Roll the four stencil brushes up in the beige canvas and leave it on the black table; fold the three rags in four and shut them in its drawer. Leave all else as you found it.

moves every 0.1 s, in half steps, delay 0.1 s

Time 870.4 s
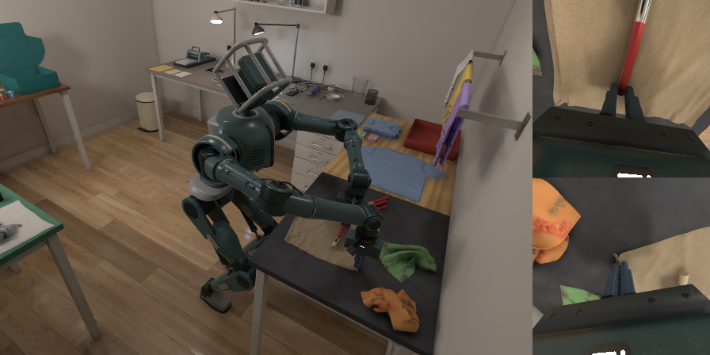C534 R592703427504600500413504550002e517630423 L594704478500600500414500550014e595636552

hold
hold
L500498500500500500510
L500498500501500498505
hold
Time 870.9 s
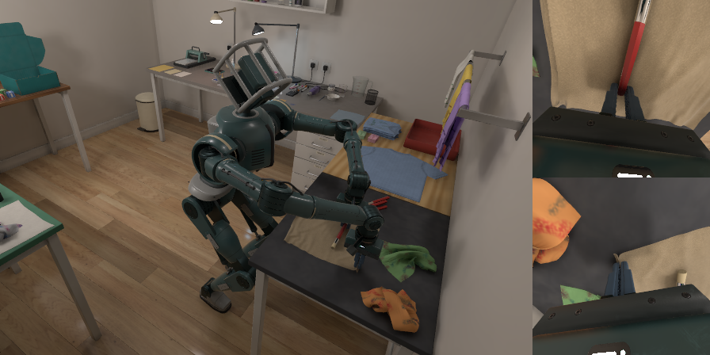C534 R592703427504600500413504550002e517630423 L594704478500600500414500550019e595635551

L500498500
L502494501
L500486503
L502474504
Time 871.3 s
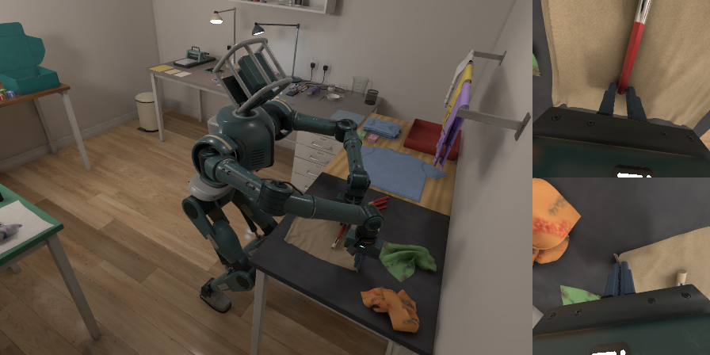C534 R592703427504600500413504550002e517630423 L594703478501600500414500550019e595635552

L504468505500502500503
L502480504
L500494503
hold
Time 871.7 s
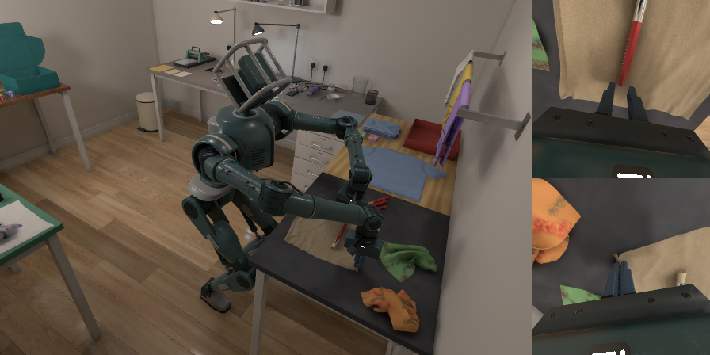C534 R592703427504600500413504550002e517630423 L595698479501600500414500551022e595633553

hold
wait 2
L517494510500502500503
L536486521499506502500
L554480531499510502500
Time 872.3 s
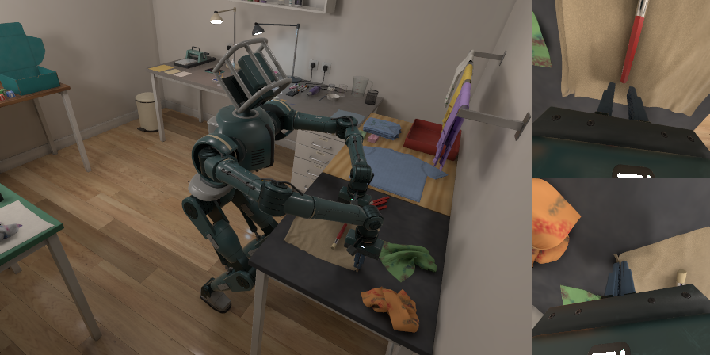C534 R592703427505600500413504550002e517630423 L599696481500600500415500553025e596632556

L564480538500514500500e509486539
L569482545500514500500
L568486546500514500500
L567492548500516500500
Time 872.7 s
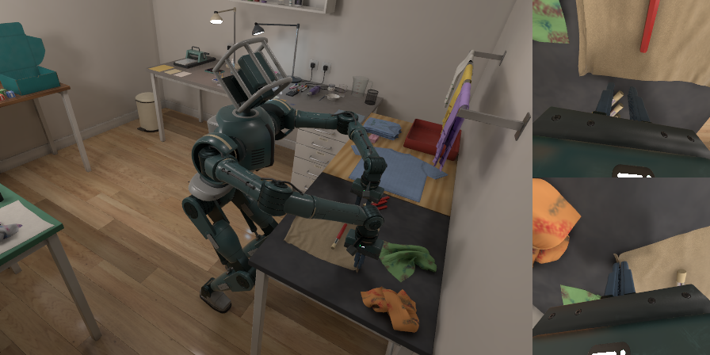C534 R592703427505600500413504550002e517630423 L613692491500600500421500561025e598631564

L564496551500516500500
L565500554500516500500
L565502554500516500500e504500532
L564502556500516500500e503500530
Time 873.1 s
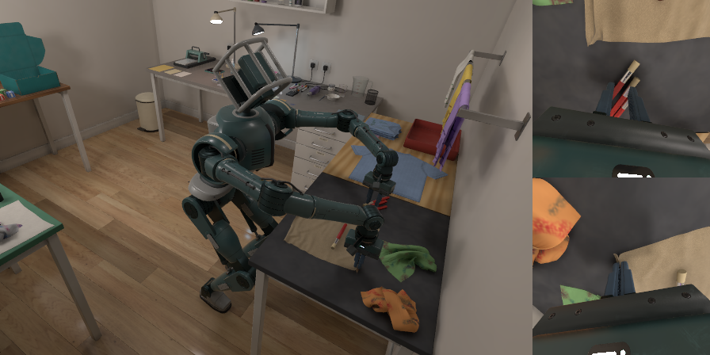C534 R592703427505600500413504550002e517630423 L627692502499600500429500571025e600632572

L562502554500518500500e502502528
L561504556500518500500
L560504558501518498500
L560506558501518498500
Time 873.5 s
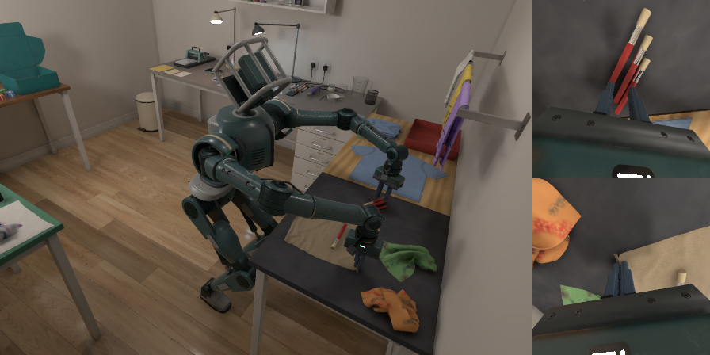C534 R592703427505600500413504550002e517630423 L641693515499600500439500580025e600633578

L558508556498520499500
L550514553498520499500
L538518547500518500500
L523524529500512500500
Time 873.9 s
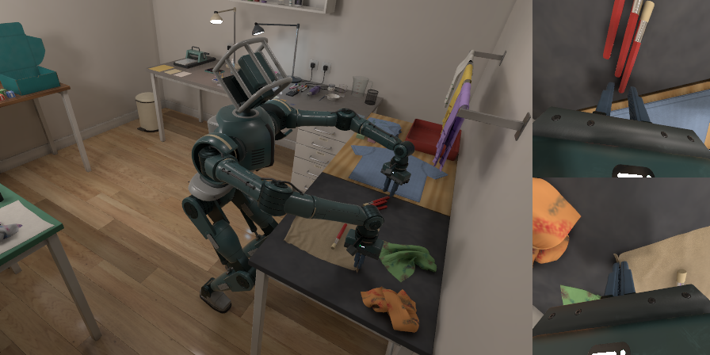C534 R592703427505600500413504550002e517630423 L651696527499600500452500588025e600635581

L509528514
L502520504
Le498496499
hold
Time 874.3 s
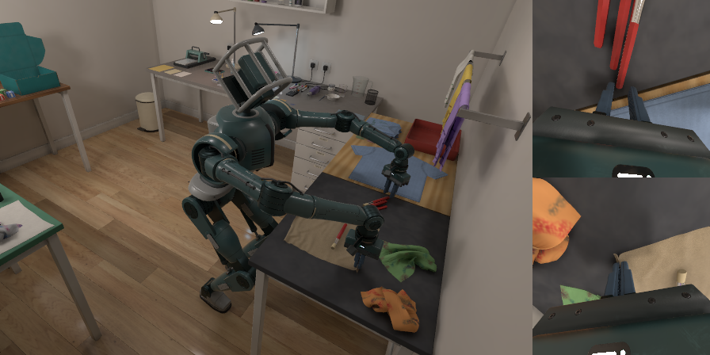C534 R592703427504600500413504550002e517630423 L653700529499600500453500589025e600637582

hold
L500504500
L498508499501500498500
L500512497
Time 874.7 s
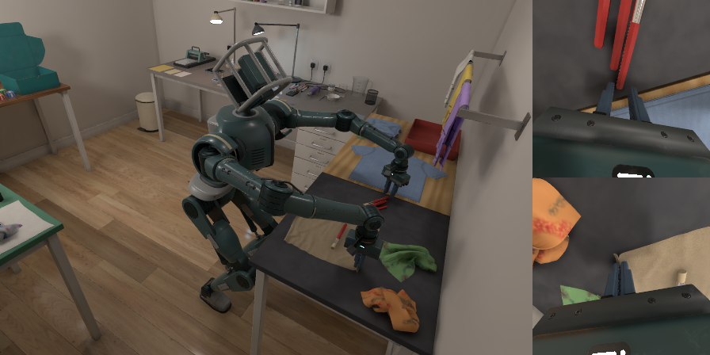C534 R592703427504600500413504550002e517630423 L652701528500600500453500588025e600637582

L500514497
L500514500
L500512500
L500508500
